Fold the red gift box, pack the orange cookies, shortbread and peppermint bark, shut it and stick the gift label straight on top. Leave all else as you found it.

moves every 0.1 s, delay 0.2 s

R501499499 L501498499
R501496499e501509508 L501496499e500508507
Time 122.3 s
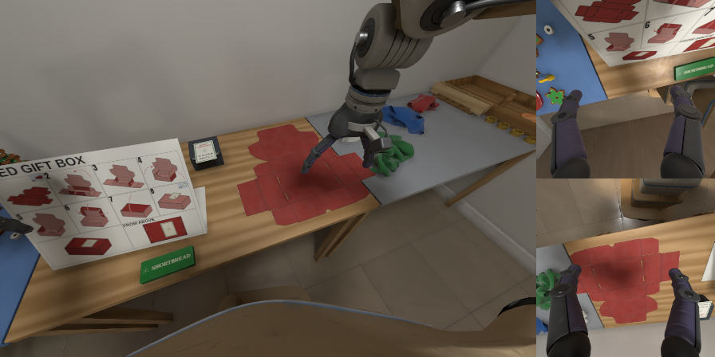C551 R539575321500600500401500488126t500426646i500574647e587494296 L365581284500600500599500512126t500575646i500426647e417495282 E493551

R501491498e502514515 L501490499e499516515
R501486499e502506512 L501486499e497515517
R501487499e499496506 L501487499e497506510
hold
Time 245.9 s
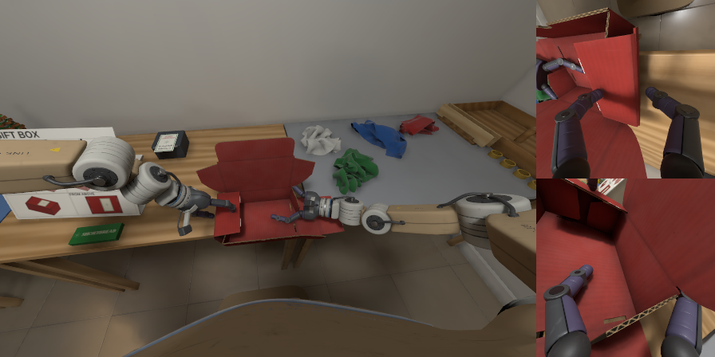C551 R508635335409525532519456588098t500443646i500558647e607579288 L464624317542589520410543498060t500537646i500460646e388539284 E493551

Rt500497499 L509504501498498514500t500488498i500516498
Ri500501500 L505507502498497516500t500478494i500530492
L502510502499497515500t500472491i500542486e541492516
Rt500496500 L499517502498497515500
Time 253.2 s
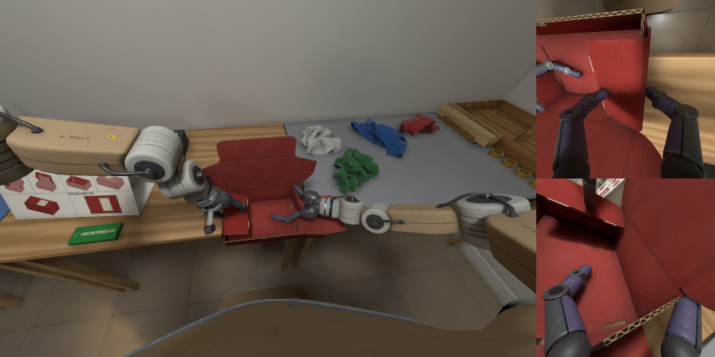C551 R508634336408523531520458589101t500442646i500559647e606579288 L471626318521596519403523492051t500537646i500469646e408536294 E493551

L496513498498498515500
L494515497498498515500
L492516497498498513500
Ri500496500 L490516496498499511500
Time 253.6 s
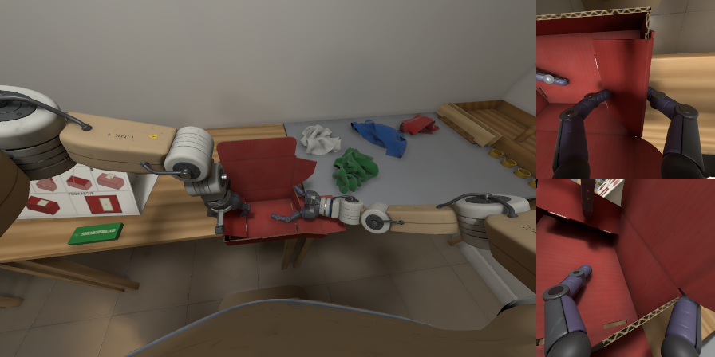C551 R508634336408523532520458589100t500442646i500558647e606579288 L471629318504598517401506490046t500534646i500471644e422535297 E493551

L488517496
L486518496499500504500
L484518496500500500500
Ri500499501 L484517496500501497500i500513503
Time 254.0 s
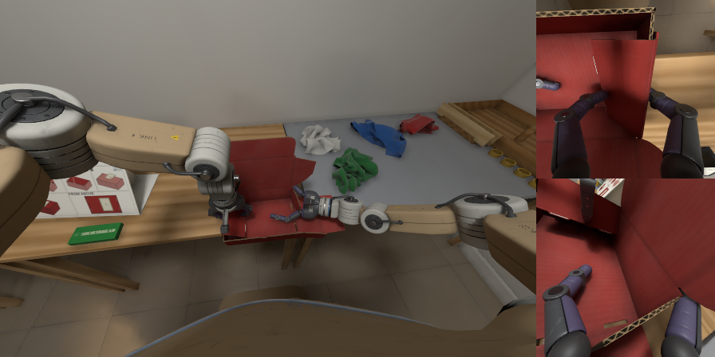C551 R507634336408523532520458589098t500442646i500556647e605580289 L470630319496599516401497489050t500533646i500466642e427535298 E493551

L484516497500502496500t500498500
Rt500494499 L486515497500502498500
L487513496499501500500i500520501
L490511496
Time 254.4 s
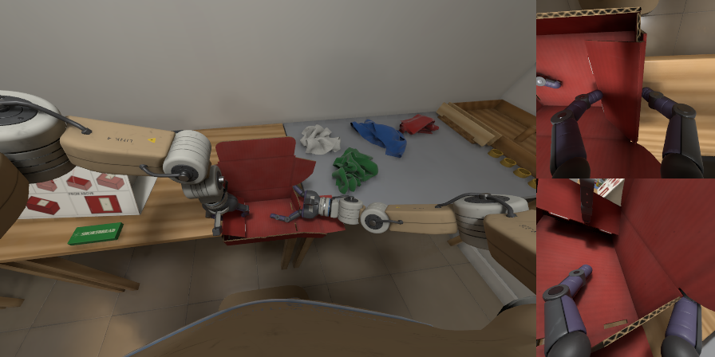C551 R507634336408523532520458589099t500442646i500557647e605579289 L468631318507598517401509490055t500530645i500458644e417537297 E493551

Ri500498500 L492510497499500505500
L493510497
hold
hold
hold
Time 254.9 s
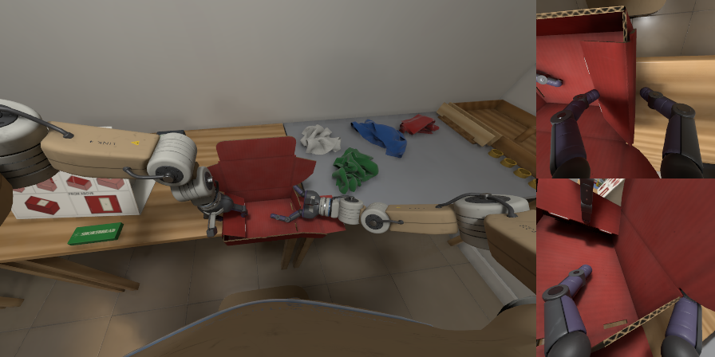C551 R507634336408523532520458589099t500442646i500558646e605579289 L467632318512598518401514491059t500529645i500454645e412538296 E493551

hold
hold
hold
Rt500493499
hold
hold
Ri500499501
hold
hold
hold
Ri500497501
hold
hold
Ri500497501
Ri500496501
hold
hold
hold
hold
hold
hold
hold
hold
Rt500494499
hold
hold
hold
hold
Ri500496500
hold
hold
hold
Rt500494499i500499501
hold
hold
hold
Ri500498501
hold
hold
hold
hold
hold
Ri500496501
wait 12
Ri500496500
hold
Rt500495499
hold
Ri500498501
hold
Ri500499501
hold
hold
hold
Rt500494500
hold
hold
hold
hold
hold
hold
hold
hold
hold
Ri500497501 L502502498499499503500
R500506499501500498500t500493498 L511496499499498500500e514496503
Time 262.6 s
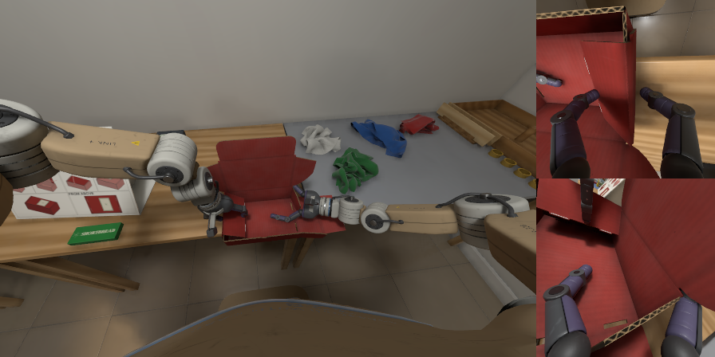C551 R507634336408523531520458589099t500442646i500558646e605579289 L467632318512598518401514491059t500529645i500454645e412538296 E493551

R507501498494497498500 L510496500
R515496496485495498500 L504497499t500505500i500503500
R521490494478494495500t500495499i500498501 Lt500503500
R521486494474494491500t500503501i500500501 L500499498501500501500
